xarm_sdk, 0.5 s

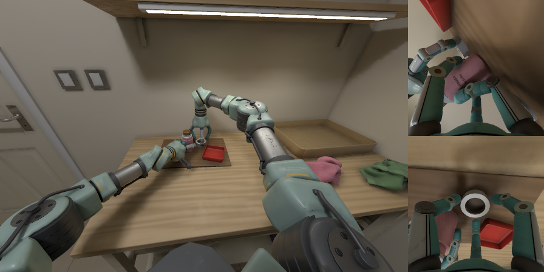R 602 -454 39, 0 0 -100, -89 -46 0, 63, tips 0 -40 146, 34 20 146, -35 20 146. L 597 -352 33, 45 -79 -42, -20 37 -91, 55, tips 0 -28 100, 34 -18 153, -35 -18 153. Base. Head -39 31. Camera 96 -60 454, 66 -54 -52, -63 -77 0
right.set_servo_cartesian([602.3, -454.0, 38.6, 179.8, 0.1, -62.5])
right.set_gripper_position(378)
right.move_thumb(0.0, -39.7, 146.0)
right.move_index(33.9, 19.6, 145.9)
right.move_middle(-34.5, 19.9, 146.3)
left.set_servo_cartesian([596.6, -352.3, 33.2, -114.8, 0.2, -150.6])
left.set_gripper_position(327)
left.move_thumb(0.0, -28.1, 99.7)
left.move_index(34.4, -17.7, 152.7)
left.move_middle(-35.0, -17.9, 152.9)
base.move(0.0, 0.0, 0.0)
head.move(-39.3, 31.2)

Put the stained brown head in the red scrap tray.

right.set_servo_cartesian([602.3, -401.3, 139.7, 186.3, -7.4, -54.1])
right.set_gripper_position(382)
right.move_index(34.8, 20.5, 146.9)
right.move_middle(-34.2, 19.7, 146.3)
left.set_servo_cartesian([596.8, -352.2, 30.8, -115.1, 0.1, -150.5])
left.set_gripper_position(235)
left.move_thumb(0.0, -28.0, 99.8)
left.move_index(20.3, -13.2, 150.5)
left.move_middle(-20.4, -13.1, 150.7)
base.move(0.2, 0.1, 0.0)
